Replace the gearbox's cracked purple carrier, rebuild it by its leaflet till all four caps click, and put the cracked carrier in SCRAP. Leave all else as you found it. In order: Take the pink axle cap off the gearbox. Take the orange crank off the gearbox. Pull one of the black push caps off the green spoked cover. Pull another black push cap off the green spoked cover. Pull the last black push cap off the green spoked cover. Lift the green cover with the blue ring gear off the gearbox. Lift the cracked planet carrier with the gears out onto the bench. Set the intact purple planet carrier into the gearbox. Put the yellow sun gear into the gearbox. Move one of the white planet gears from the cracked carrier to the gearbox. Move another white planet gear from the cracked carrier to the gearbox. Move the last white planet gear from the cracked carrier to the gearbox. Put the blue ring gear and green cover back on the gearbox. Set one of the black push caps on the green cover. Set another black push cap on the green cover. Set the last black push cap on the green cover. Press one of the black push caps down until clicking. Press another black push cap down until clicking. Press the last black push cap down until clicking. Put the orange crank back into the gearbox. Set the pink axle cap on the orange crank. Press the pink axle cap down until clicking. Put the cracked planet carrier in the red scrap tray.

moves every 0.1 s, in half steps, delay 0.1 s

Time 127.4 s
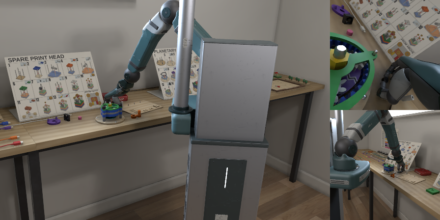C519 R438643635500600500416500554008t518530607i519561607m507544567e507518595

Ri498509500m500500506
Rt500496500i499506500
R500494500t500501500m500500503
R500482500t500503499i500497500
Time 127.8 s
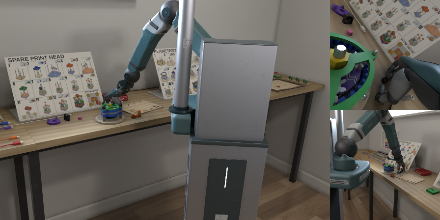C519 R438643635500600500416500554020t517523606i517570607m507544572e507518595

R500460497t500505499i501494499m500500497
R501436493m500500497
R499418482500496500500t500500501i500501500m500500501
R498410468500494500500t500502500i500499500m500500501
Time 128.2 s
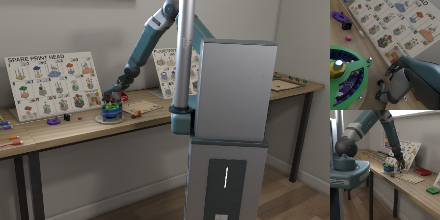C519 R438633634500600500416500554013t517527606i518566606m507544571e513510591

R496422448500490500500t500498500i500501501m500500503
R493446428500486500500t500499500
R493470410500484500500i500501501
R490484397498482499500
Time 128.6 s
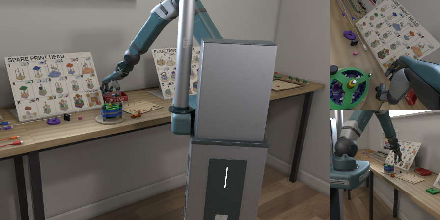C519 R437618622500600501412500547014t517526606i518567607m507543574e519502581

R490490397498480499500
R491496406500480500500
R493512425500486500500
R495538452498492499500
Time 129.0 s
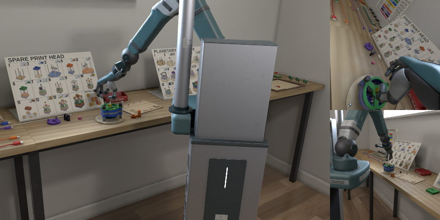C519 R436617602500600501406500534015t517526606i518567608m507543574e520500575

R496548473500496500500
R497542488
R501526496500500500500
hold
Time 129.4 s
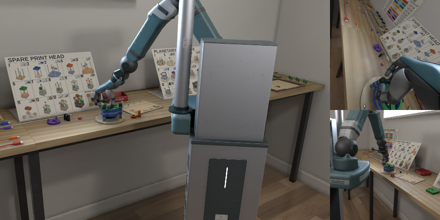C519 R435626598500600500405500531015t517526606i518567608m507543574e515504575

hold
hold
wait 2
R498500499
hold
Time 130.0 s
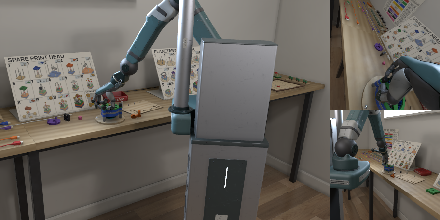C519 R435626598500600500405500531015t517526606i518567608m507543574e515504575

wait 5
Rt500505500i500495500
hold
Ri500495500
Rt501502500i501495500
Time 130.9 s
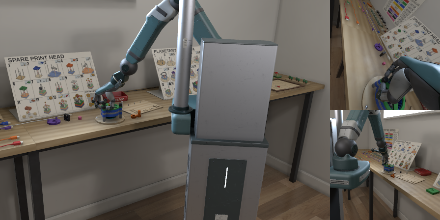C519 R435626598500600500405500531009t517530606i518563608m507543574e515504575

Rt501502500i501495500
Rt500498500i500495500
Rt500498500i500499500
R501500498t501509495i502491494m500500498
Rt502520490i504483488m500500497
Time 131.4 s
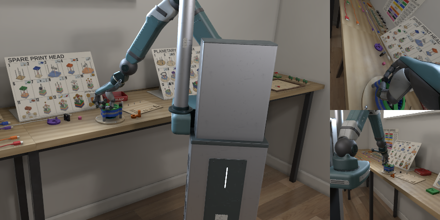C519 R435626598500600500405500531007t518530606i518559608m507543574e515504575

Rt503525485i505477482m500500497
Rm500500497
Rt503521488i505478485m500500497
Rt503517491i504481489m500500497
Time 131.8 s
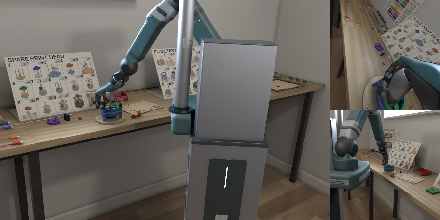C519 R435627597501600500405501531002t518534605i519558607m507543570e515504575

Rt502513493i503485491m500500497
Rt502515492i503484490m500500497
Rt502517490i504482488m500500497
Rt503520488i505479485m500500497
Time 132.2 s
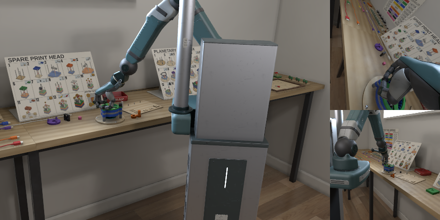C519 R435626597501600500405501531002t517534606i519558608m507544567e515504575

Rm500500497
Rt503522486i505478483m500501498
Rt504524484i506476481
Rm500501499
R500498500
R500494500
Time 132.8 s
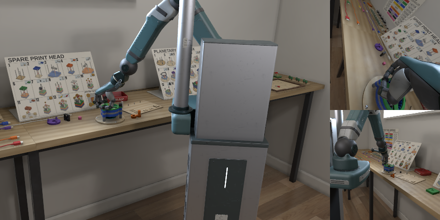C519 R435626597501600500405501531002t517534606i518558608m507545563e515504575

R500490500
R500484500
R500480500
R502484501
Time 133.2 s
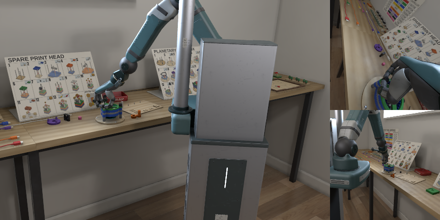C519 R435624597500600500405500531001t518535605i518557608m507545563e516503575

R500488500
R498488499
R501492498
hold
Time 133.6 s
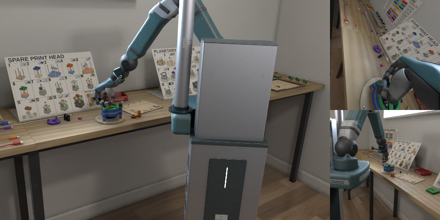C519 R435622597500600500405500531001t518535605i518557608m507545563e518502574

R500500500500500500500
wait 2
R500488500t502519489i505479484
R496474502t501515492i504482488m500501499
R483466509t501511494i503485490
